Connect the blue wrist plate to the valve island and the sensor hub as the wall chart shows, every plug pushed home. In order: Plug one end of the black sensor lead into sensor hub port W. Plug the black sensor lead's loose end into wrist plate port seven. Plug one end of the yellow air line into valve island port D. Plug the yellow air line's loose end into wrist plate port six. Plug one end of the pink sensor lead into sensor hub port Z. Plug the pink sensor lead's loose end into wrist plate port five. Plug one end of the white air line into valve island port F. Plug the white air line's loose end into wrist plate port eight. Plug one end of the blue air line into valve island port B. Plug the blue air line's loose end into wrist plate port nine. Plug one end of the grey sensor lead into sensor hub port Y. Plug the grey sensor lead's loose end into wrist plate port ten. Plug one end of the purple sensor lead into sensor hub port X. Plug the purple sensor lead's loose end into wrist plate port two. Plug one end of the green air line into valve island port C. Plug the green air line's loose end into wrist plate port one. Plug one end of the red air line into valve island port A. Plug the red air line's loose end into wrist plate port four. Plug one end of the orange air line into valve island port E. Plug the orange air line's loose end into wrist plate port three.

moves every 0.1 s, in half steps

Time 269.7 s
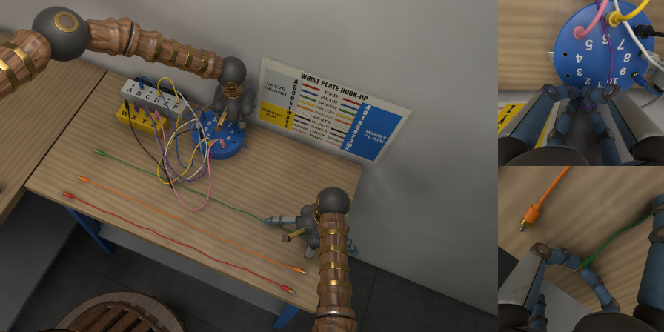C563 R562811347499600500532500595007t500486662i641500662m500513661r369500669e543720246 L503792442506599516407512464007t500513679i514498677m499486679r487499679e410671410

R498488500i492500506r508500505 L498502500t500490494i486502492m501515490r514501491
R498476500r508500505e510486503 L498500500t500501498i498502498m501502496r501501497
R496458500500500500500i492500505e514480500 L498498500t500508500i507502501m501494499r493501500
R496438500502500502500i492500505e516478498 Lt500508501i508502502m502492501r492501501
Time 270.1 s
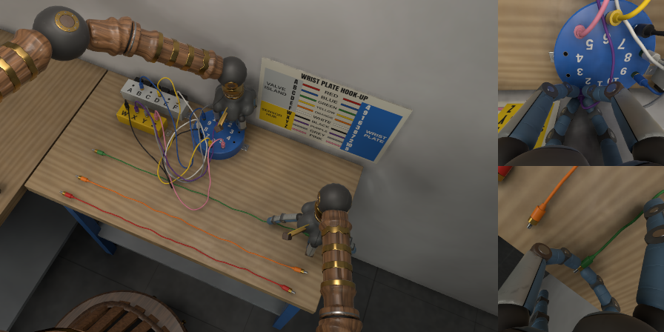C563 R562804347499600500533500595007t500486662i631500668m500513661r379500675e545718245 L504792442506599516407512464015t500518678i517499677m499483677r483500678e410671410

R494416501503502506500i492500505r501500500e519474496 Lt500507501i508502502m501492502r492500501
R490402503505502513500i492500505e518472498 Lt500505501i503501501m500496501r496500501
R485396504506502517500i491500505r501500500e518472502 L494484497m500499500r499500500
R483396506506502521500i491500504r503500501e516474504 L495470495
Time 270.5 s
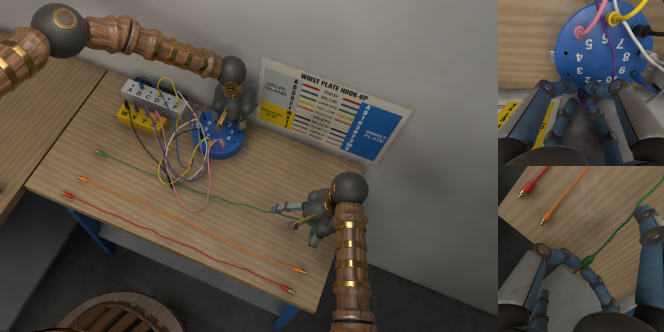C563 R560783348490599505534499594007t500486662i621500674m500513661r380500676e549712242 L503790442507598517407512464027t500524679i522500679m500478679r477500679e409670410

R483396508507504525500i493500503e513476508 L493456489r501500500e495472505
R483396510509504525500i496500502r503500501e513476508 L490446485500504498500t500504500i503500500m500497500r497500500e489460511
R483398508509502525500e513478510 L483436472500516496500t500510499i509500500m500491500r491500500e472450519
R481398508509502525500e513478512 L477430457500528496500t500502499i503500500m500497500r497500500e457444523
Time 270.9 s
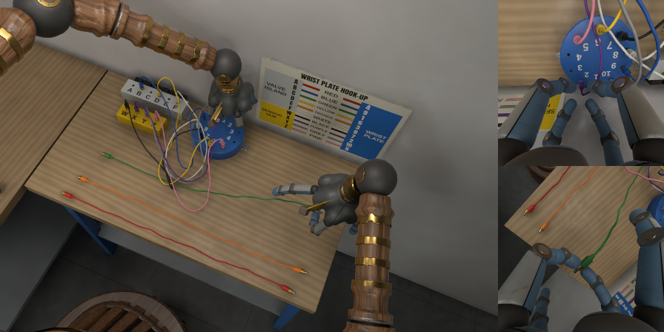C563 R556760351472595512537499593007t500486662i616500677m500513661r384500677e552708241 L501778437510598517405514472038t500531679i527500679m500473679r473500679e404659414

R481396508509504525500e511478513 L474428451501534494500t500503500i506500500m500494500r494500500e453444521
R481396508509502525500e510480515 L476434451501534494500t500506500i509500500m500491500r491500500e456450517
R481398510511500525500e510482517 L477442453501534494500t500513500i515500500m500485500r485500500e458460513
R483400510513498524500e510482517 L479448453501534494500t500516500i517500500m500483500r483500500e460466511
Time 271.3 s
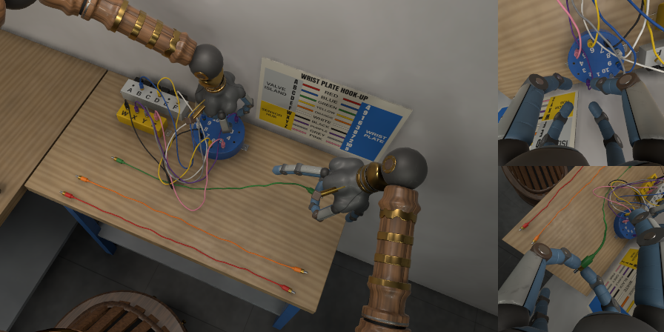C563 R552737353456588520538498592007t500486662i615500677m500513661r384500677e554703242 L497763426519597515402519498059t500540679i538500679m500462678r462500679e393645418

R483398510516494522500e508480515 L481458455501534494500t500513500i514500500m500486500r486500500e465474510
R481398510518492520500e508482517 L483468458501534494500e467484508
R479398510520492520500e508482519 L483478460501534494500e471492507
R479398510520490520500e510478517 L484486462501534492500e475498507
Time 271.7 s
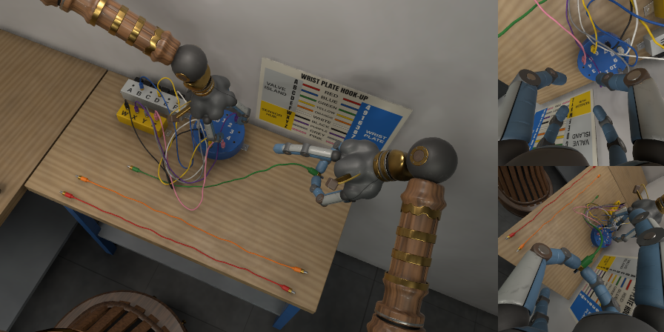C563 R548714355443577528533491594007t500486662i615500677m500513661r384500677e556699243 L494757416527596510406524524080t500550679i549500679m500451679r451500679e385639420

R481398510520490518500e517458508 L486496464501532492500
R481398510520490518500e517456510 L488502464501532494500
R481398510520490518500e510472519 L490504465503534494500
R479400510520490518500e505484529 L490506465503534492500
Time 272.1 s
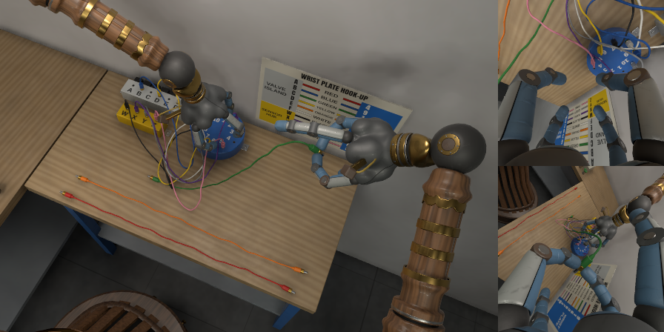C563 R544694357433566533529482594007t500486662i615500677m500513661r384500677e559691245 L492757409533594505415527545080t500550679i549500679m500451679r451500679e380638421

R478398512522490519500e504484533 L488506464501532492500
R478398512522490519500e504482533 L488504466501532494500
R479398510520490518500 L488504466503534494500
R479400510520490518500 L488504466503534492500
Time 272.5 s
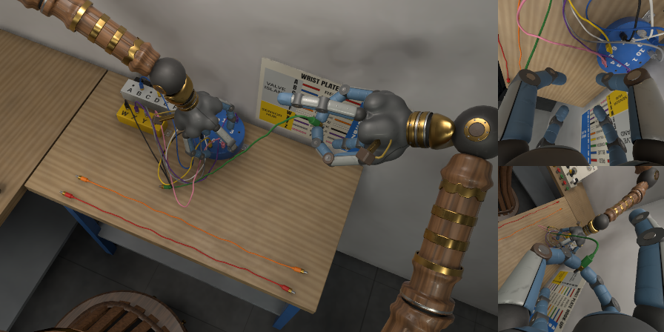C563 R540668360421550537524470592007t500486662i615500677m500513661r384500677e560687250 L490759401538592497434530568080t500550679i549500679m500451679r451500679e376640422

R481410510518492516500 L488504464501534492500
R483424508516494514500e500488530 L490504465501532494500
R487438507512494514500e501486524 L491508459501532494500
R489452505511496511500 L492516451503534492500
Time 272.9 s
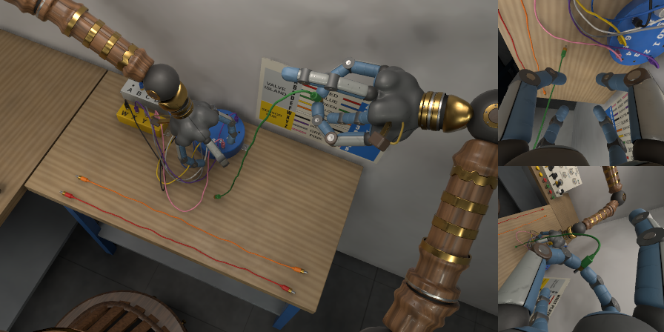C563 R537653361415538537523463590007t500486662i615500677m500513661r384500677e561684255 L489761392541590488455532584080t500550679i549500679m500451679r451500679e373643423

R490464503507496507500 L497530437503530494500e516530500
R492476501505498505500 L503542426500522496500e537534496
R494486501 L506542432500514496500
L506534446500506498500
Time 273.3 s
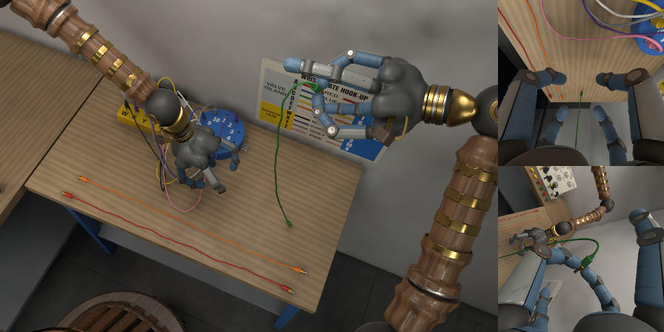C563 R536648362414534537523460589007t500486662i615500677m500513661r384500677e560683257 L490770377542589482470532590080t500550679i549500679m500451679r451500679e378650423

L502526462
L501516478
L499506490
L496500496
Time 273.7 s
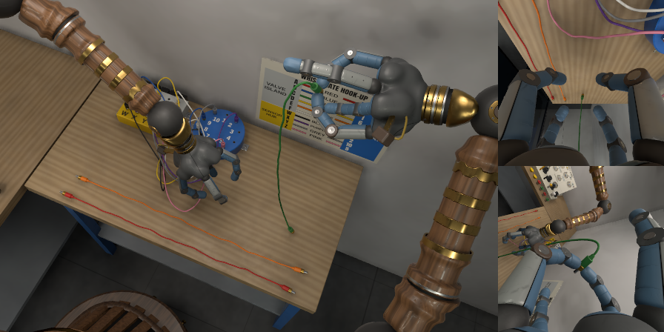C563 R536648362414534537523460589007t500486662i615500677m500513661r384500677e560683257 L491773373542589482469532590080t500550679i549500679m500450679r451500679e381655422

hold
hold
hold
hold
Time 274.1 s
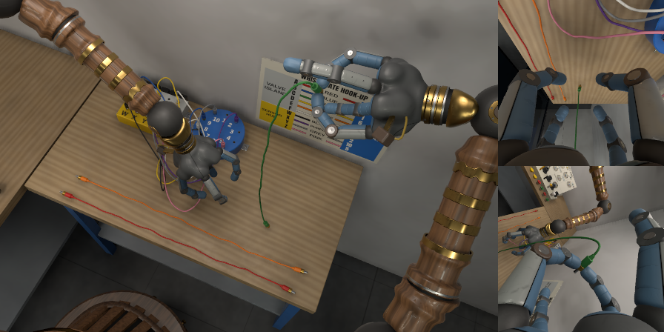C563 R536648362414534538523460589007t500486662i615500677m500513661r384500677e560683257 L491773373542589482469532590080t500550679i549500679m500450679r451500679e381655422

hold
hold
hold
hold
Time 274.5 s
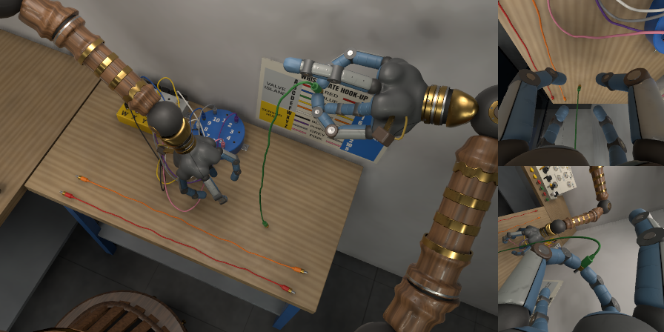C563 R536648362414534538523460589007t500486662i615500677m500513661r384500677e560683257 L491773373542589482469532590080t500550679i549500679m500450679r451500679e381655422

hold
hold
hold
hold
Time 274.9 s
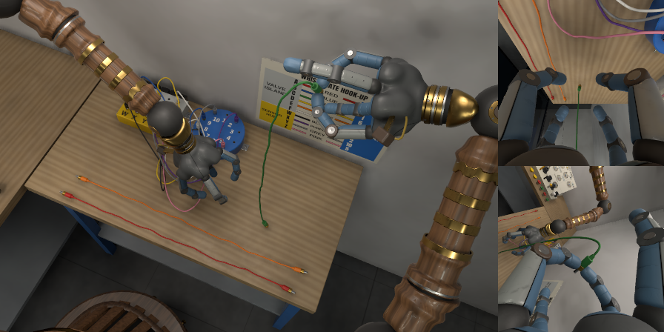C563 R536648362414534538523460589007t500486662i615500677m500513661r384500677e560683257 L491773373542589482469532590080t500550679i549500679m500450679r451500679e381655422

hold
hold
hold
hold
hold
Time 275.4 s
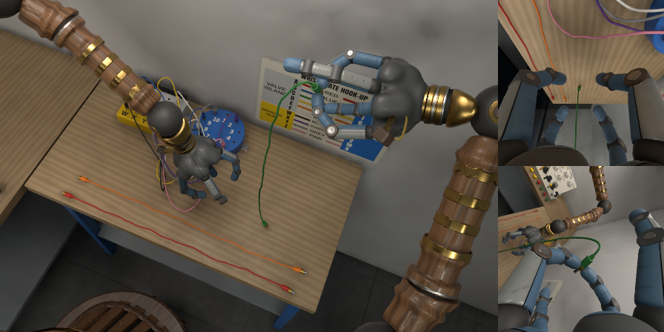C563 R536648362414534538523460589007t500486662i615500677m500513661r384500677e560683257 L491773373542589482469532590080t500550679i549500679m500450679r451500679e381655422

hold
L514518488502502500500t500495500i495500500m500505500r505500500
L533540478506502501500t500489500i489500500m500510500r511500500
L548558467508502499500t500488500i488500500m500511500r512500500e571552476
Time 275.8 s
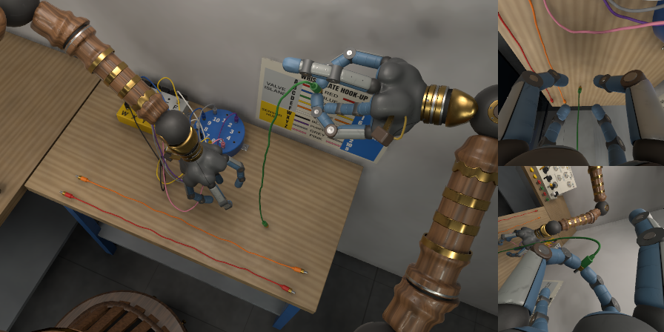C563 R536648362414534538523460589007t500486662i615500677m500513661r384500677e560683257 L497779370541590484470530591065t500542679i543500679m500457679r457500679e386659421

L559566463510502499500t500488500i488500500m500511500r512500500
L563568459510502501500t500499499i497500499m500502499r503500499
L567564460510502499500t500494498i490500497m500510497r510500497
L575550461508502499500t500496500i496500500m500504500r504500500
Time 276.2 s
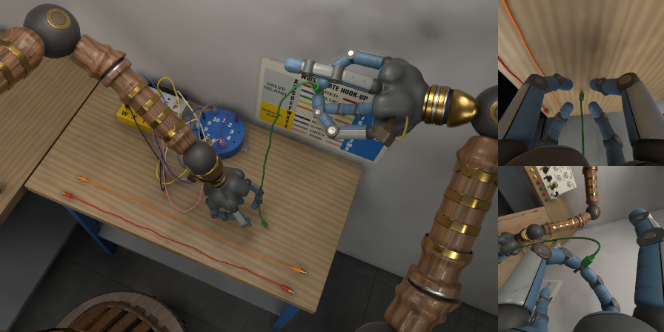C563 R536648362414534537523460589007t500486662i615500677m500513661r384500677e561683257 L512794361540591489473524593047t500534677i532500677m500467677r468500677e404672412

R494498499 L579534463t500495501i495500501m500505501r505500501e585534446
L564524473t500492501i493500501m500507501r507500501
L540518483t500496501i496500501m500509501r504500501
L519514492t500495500i495500500m500504500r505500500
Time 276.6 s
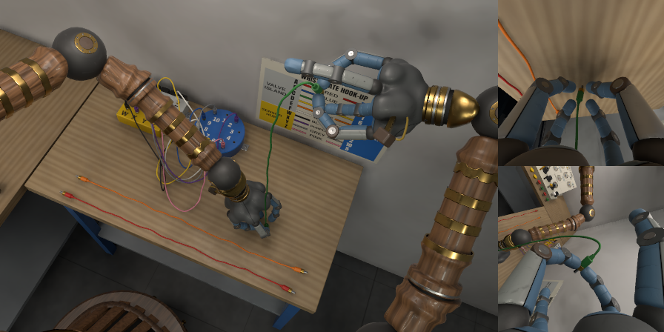C563 R536648362414534538523460589007t500486662i615500677m500513661r384500677e560683257 L525800356540591490473523594033t500527679i527500679m500474679r473500679e417678403

L506510499t500498499i497500499m500502499r503500499
L500504500t500493497i491500496m500507496r509500496
Lt500499500i499500500m500502500r501500500
Lt500497499i495500498m500505498r505500498
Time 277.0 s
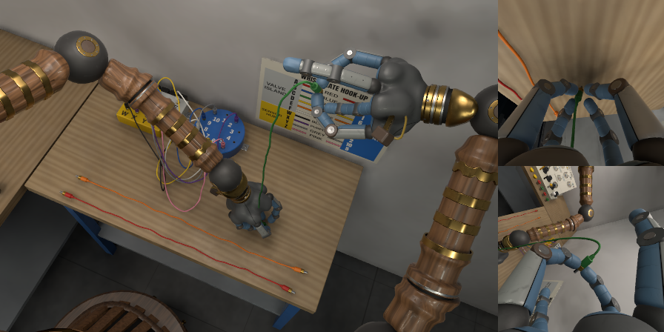C563 R536648362414534537523460589007t500486662i615500677m500513661r384500677e560683257 L525801356540591490473523594025t500522678i522500677m500478677r478500677e418680402

Lt500501502i502500502m500498502r498500502
Lt500497501i498500501m500502501r502500501
Lt500497501m500501502
Lt500495500i496500501m500504501r504500501
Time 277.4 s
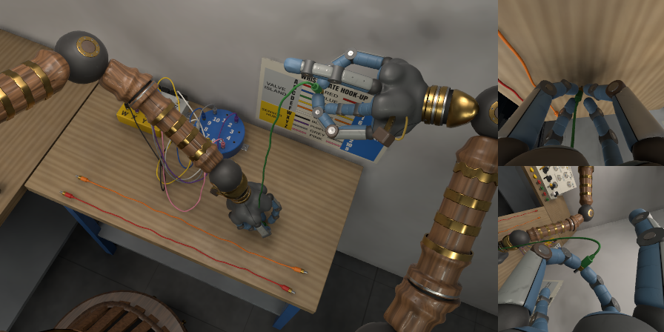C563 R536648362414534538523460589007t500486662i615500677m500513661r384500677e560683257 L526801356540591490473523594021t500519679i520500679m500479679r480500679e418680402

Lt500495500i496500500m500504500r504500500
Lt500495500i495500500m500505500r505500500
Lt500495500i494500500m500506500r506500500
Lt500495500i495500500m500505500r505500500
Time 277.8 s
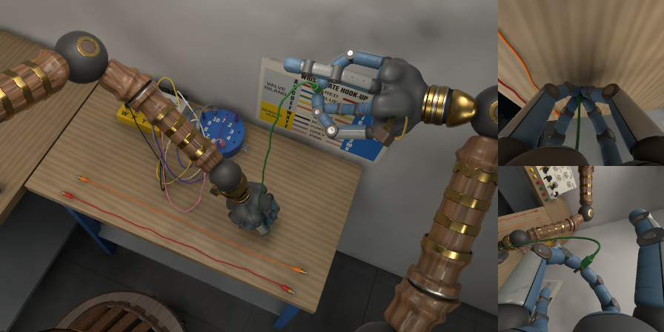C563 R536648362414534538523460589007t500486662i615500677m500513661r384500677e560683257 L526801356540591490473523593011t500514679i516500680m500483680r485500680e418680402

Lt500500499i499500499m500501499
Lt500494496i491500494m500510494r509500494
Lt500488493i483500489m500518489r517500489
Lt500486492i480499488m500520488r519500488
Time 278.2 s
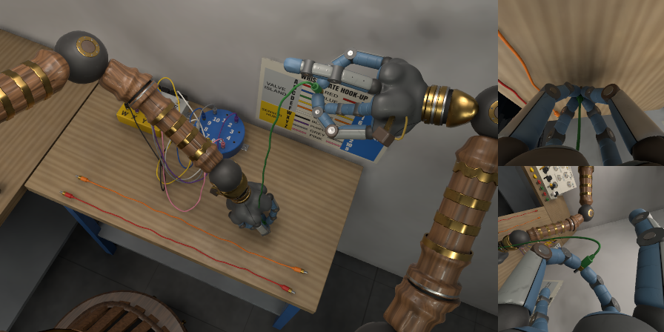C563 R536648362414534538523460589007t500486662i615500677m500513661r384500677e560683257 L526801356540591490473523593008t500513678i514500678m500485679r487500679e418680402

Lr518500489
Lt500488493i481500489
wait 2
L488474503
L475448507e486460520
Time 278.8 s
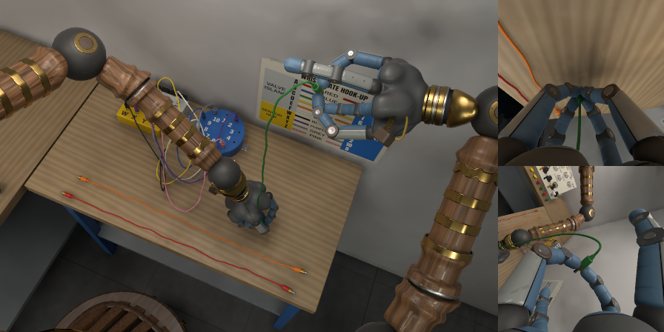C563 R536648362414534538523460589007t500486662i615500677m500513661r384500677e560683257 L524798357540591490472523593008t500512678i514500678m500485679r487500679e417679403

L466426514t500487492i480500488m500520488r519500488
L459414519t500486491i478500486m500522486r521500486
L453412525
R494502499 L448418534500498502500i478500487r521500487e456432531
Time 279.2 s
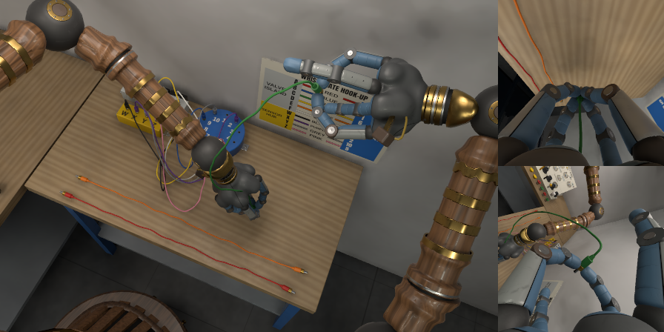C563 R536648362414534538523460589007t500486662i615500677m500513661r384500677e560683257 L515779362541591490472522593008t500512678i514500678m500485679r487500678e408665411

R488520501498502502500 L442430546500498504500e446432532
R482540502498504504500 L439442557500498504500e440444529
R475562503495506505500 L436460567500496504500e439454525
R470574502495508507500 L435472573499494506500e437460523
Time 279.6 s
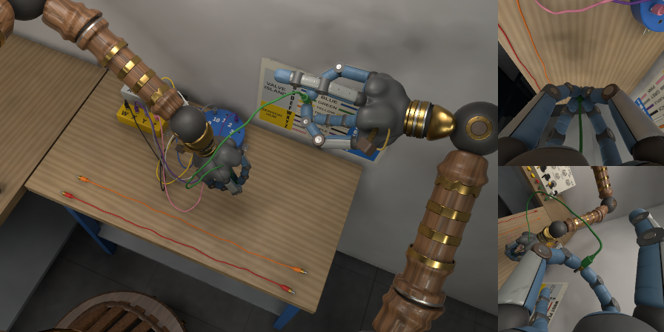C563 R532660363414532540527464589007t500486662i615500677m500513661r384500677e558691255 L502769375539592492469521593008t500512678i514500679m500485679r487500678e394652418

R467580504495510507500 L433486577499494506500e435474521
R468580502495510507500 L434490581501494506500e438480517
R468582502495510507500 L434496579501494506500e442482513
R469580504495510507500 L436494579499494506500e442484511
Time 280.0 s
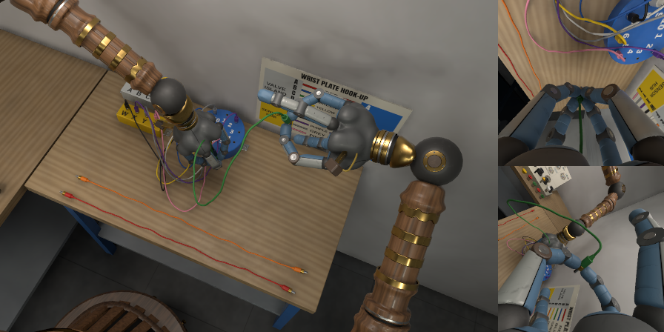C563 R526678364416528546537469588007t500486662i615500677m500513661r384500677e551708249 L487767393535593494463519591008t500512678i514500679m500485679r487500678e379646422

R469580504493508507500 L436494579499494506500e443482509
R470582502493508507500 L434496579501494506500e445490508
R470580502495510507500 L436494579502494504500e445490506
R468580502495510507500 L436494579502494504500e447492504
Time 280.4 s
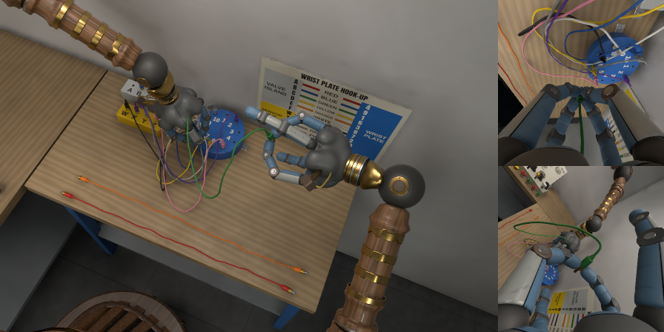C563 R519696365417525550545475586007t500486662i615500677m500513661r384500677e542723244 L473766411532595496459518589008t500512678i514500679m500485679r487500678e365642424

R467580504493508505500 L436494579501492506500e451496502
R469580504493508505500 L436496579499492506500e449502502
R471580505493510507500 L436496579501494506500e456504501
R470580502493510507500 L436496579501494506500e458502499
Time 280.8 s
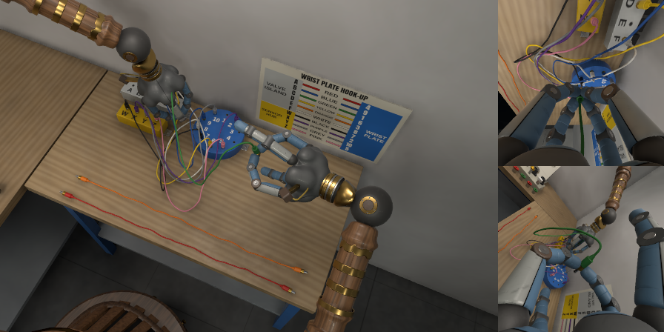C563 R513715367420522555552482583007t500486662i615500677m500513661r384500677e530735240 L459765429528596498453515587008t500512678i514500679m500485679r487500678e353640424

R468580500495508507500 L437494577502494504500e456508499
R470580502495508505500 L437494577502494504500e460510499
R469580504493510505500 L437498577501492506500e468510498
R470580502493510507500 L439502577501492506500e478516499
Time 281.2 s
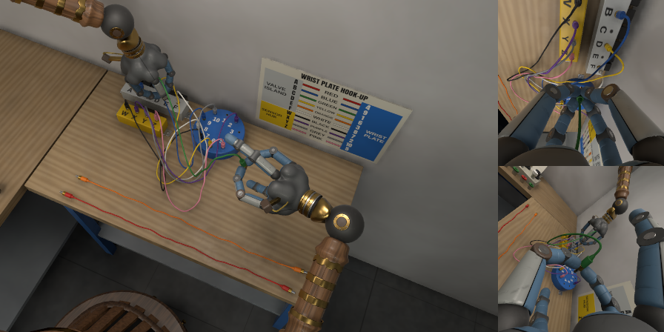C563 R506733368423520560559488580007t500486662i615500677m500513661r384500677e516746237 L445765447524597500448513584008t500512678i514500679m500485679r487500678e343641424

R471582503493508507500 L443514576501492508500e488522501
R471582503493508505500 L447528574501490508500e498526502
R471582503493508505500 L454550565503486510500
R472578501493510507500 L463564556503486510500
